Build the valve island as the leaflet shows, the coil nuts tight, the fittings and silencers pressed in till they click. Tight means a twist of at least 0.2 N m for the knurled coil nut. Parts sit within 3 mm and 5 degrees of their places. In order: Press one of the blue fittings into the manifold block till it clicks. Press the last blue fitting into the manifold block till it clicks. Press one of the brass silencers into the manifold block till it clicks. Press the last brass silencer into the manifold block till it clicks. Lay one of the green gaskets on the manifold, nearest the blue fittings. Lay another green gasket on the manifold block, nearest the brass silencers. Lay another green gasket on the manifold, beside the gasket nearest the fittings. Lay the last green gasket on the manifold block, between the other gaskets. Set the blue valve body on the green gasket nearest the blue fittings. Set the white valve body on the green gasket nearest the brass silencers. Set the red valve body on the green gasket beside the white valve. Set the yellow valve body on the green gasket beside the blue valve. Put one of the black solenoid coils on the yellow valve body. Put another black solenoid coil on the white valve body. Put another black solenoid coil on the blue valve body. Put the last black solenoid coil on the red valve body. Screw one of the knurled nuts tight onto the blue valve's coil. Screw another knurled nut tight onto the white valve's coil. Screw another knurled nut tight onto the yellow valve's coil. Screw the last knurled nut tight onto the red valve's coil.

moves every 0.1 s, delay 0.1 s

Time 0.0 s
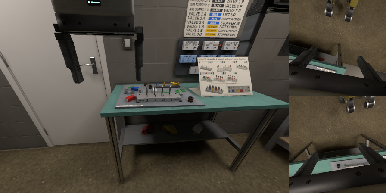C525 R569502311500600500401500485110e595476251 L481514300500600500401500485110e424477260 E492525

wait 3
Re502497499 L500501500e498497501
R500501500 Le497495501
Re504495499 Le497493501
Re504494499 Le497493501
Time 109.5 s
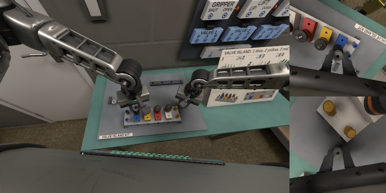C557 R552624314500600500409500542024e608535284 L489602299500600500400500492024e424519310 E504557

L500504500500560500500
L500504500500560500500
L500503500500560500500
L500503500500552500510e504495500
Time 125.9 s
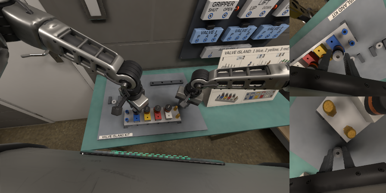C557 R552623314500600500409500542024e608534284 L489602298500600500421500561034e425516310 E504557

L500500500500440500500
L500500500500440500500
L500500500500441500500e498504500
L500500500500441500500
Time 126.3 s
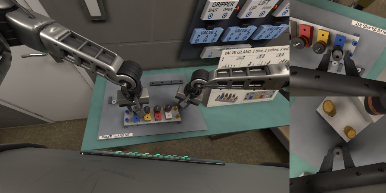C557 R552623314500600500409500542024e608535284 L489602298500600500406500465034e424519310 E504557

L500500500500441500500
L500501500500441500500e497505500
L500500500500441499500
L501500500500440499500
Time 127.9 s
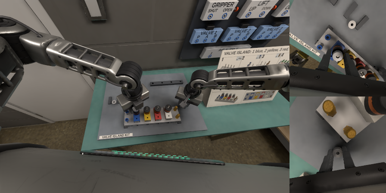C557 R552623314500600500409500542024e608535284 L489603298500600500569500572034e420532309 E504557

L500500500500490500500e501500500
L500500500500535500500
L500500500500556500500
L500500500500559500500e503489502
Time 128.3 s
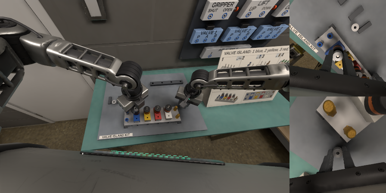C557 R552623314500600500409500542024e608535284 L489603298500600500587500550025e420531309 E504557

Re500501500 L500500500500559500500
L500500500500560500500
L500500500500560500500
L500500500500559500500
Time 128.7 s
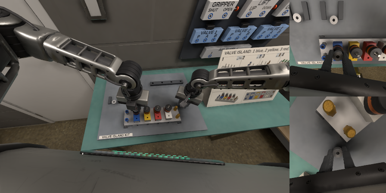C557 R552623314500600500409500542024e608534284 L489603298500600500597500474025e421527310 E504557

L500500500500559500500
L500500500500559500500
L500500500500560500500e503491501
L500500500500560500500
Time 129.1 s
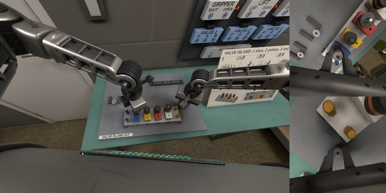C557 R552623314500600500409500542024e608535284 L489603298500600500530500404025e422524310 E504557

L500500499501559500500
L500500499501559500500
L500500499500560500500
L500500499500560500500
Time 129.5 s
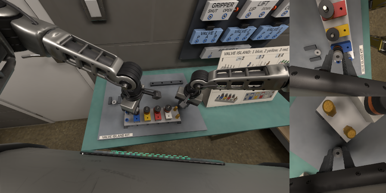C557 R552624314500600500409500542024e608535284 L489603298500600500444500417025e423522310 E504557

L500500500500559500500e504492500
L500500500500559500500
L500500500500559500500
L500500500500559500500
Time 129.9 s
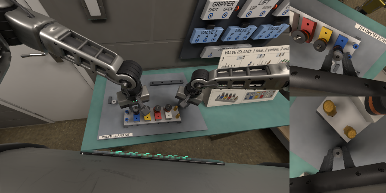C557 R552623314500600500409500542024e608534284 L489602298500600500402500481025e424519310 E504557

L500500500500560500500e505493500
L500500500500560500500
L500500500500559500500
L500500500501555500500
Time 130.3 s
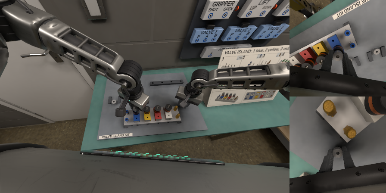C557 R552623314500600500409500542024e608534284 L489602298500600500424500565025e425516310 E504557

L500500500500535500500
L500500500500513500500
hold
hold
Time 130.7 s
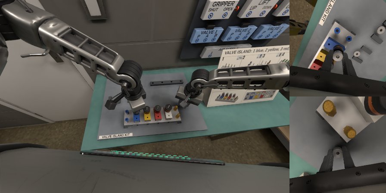C557 R552623314500600500409500542024e608534284 L489602298500600500457500590024e425516310 E504557

L500500500500522500500e502495500
L500500500500540500500
L500500500500530500500
hold
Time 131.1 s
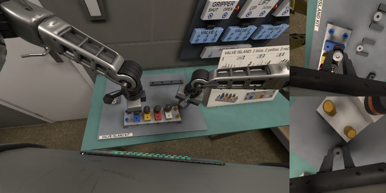C557 R552623314500600500409500542024e608534284 L489603298500600500493500600024e426514310 E504557

L500500500500503500500
hold
hold
R500497500 L500500500500501500510
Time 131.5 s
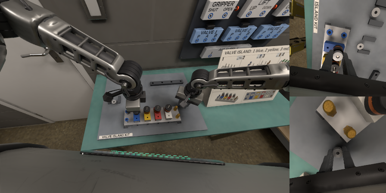C557 R552623314500600500409500542024e608534284 L489603298500600500494500600024e426514310 E504557

R500492500 L500499500
R499481500500499500500 L500492500
R498471499500496500500 L500486500
R496463497500490500500 L499488500500497500500
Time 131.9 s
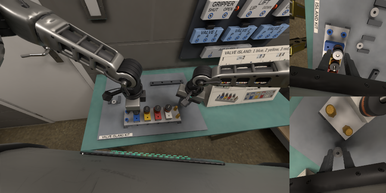C557 R551615314500600500408500540024e610531283 L489599299500600500495500600034e425513310 E504557

R492459496500483500500 L497493501500491500500
R488461494499475500500 L492497505500479500500
R484467493499468500500e495481505 L487499509500466500507e486498495
R482478492500464500500e491485507 L483500511500456500500e483498494
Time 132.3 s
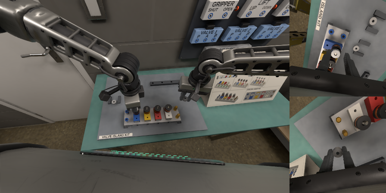C557 R546598311500600500400500505024e610522283 L486597300500600500465500594041e421511308 E504557

R482489491500463500500 L481500511500451500500e480499492
R482496491500463500500 L481501511500449500500e480501492
R482500491500462500500 L481501512500448500500e481502492
R481501491500462500500 L481502512500448500500e482502492
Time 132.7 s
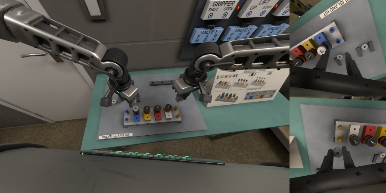C557 R539596307500600500414500450024e605520287 L478598306500600500410500543041e412512305 E504557

R482502491500463500500 L481504512500449500500
R483502491500464500500 L481508512500449500500
R484501492500466500500 L481511511500448500500
R487501494500473500500 L481514511500448500500e487508493
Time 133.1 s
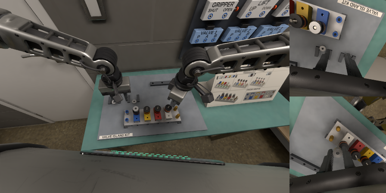C557 R531597303500600500452500412024e599521292 L469601311500600500406500467041e405515301 E504557

R490501495500480500500 L481515512500449500500e488508493
R494501497500488500500 L481515512500449500500e488509493
R498501499500495500500 L481514512500449500500e488510493
L482515511500451500500e491511494
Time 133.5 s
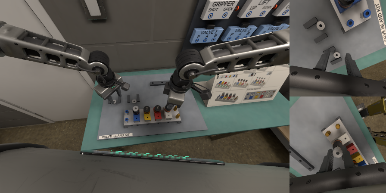C557 R528597302500600500471500404024e597521294 L462607315500600500448500415041e401518299 E504557

R500501500 L484515510500455500500e493511495
L488513507500467500500e494508496
L493511504500480500500
L497508502500491500500
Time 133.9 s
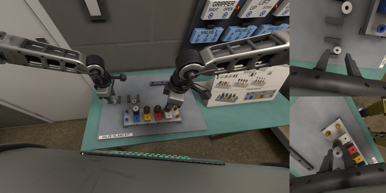C557 R528597302500600500471500404024e597521294 L456613319500600500503500400041e397521297 E504557

L499504501501497500500
hold
hold
hold
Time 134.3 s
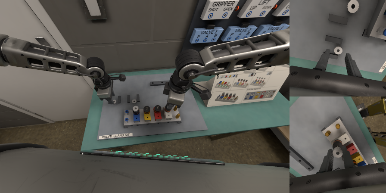C557 R528597302500600500471500404024e597521294 L455614319500600500509500400041e397523297 E504557

R500502500500499500500 L500502500
R500503500 L500504500
R500505500 L500509499
R500506500 L500514499
R500506500e500502501 L500517499e502513502
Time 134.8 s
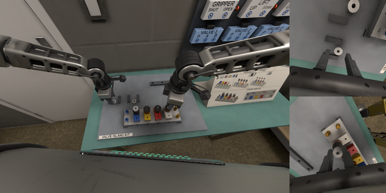C557 R528598302500600500472500404024e596522294 L455617319500600500509500400041e398525297 E504557

R500505500e499501501 L500516500e500516500
R500505500 L500511500e501512500
R500505500 L500506500e500505500
Le500501500
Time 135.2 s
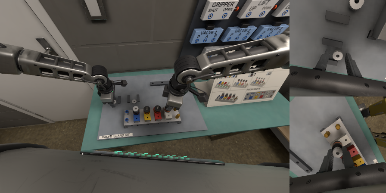C557 R528601302500600500472500404024e596523294 L455623319500600500509500400041e398530297 E504557

L500500500
L500500500500500500460
hold
hold
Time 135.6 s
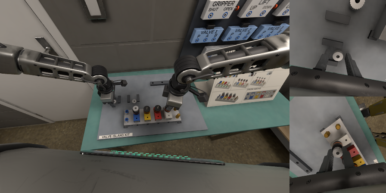C557 R528601302500600500472500404024e596523294 L455623319500600500509500400033e398529297 E504557

hold
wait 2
R500502500499525500500
R500502500499550500500
R500502500500559500500
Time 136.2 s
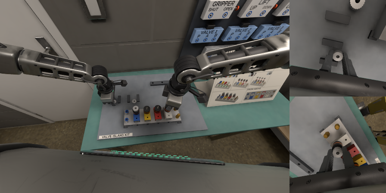C557 R528601302500600500449500414024e596524294 L455623319500600500509500400024e398530297 E504557

R500502499500560500500e500503500
R500502500500560500500
R500502500500560500500 L500500500
R500502500500560500500
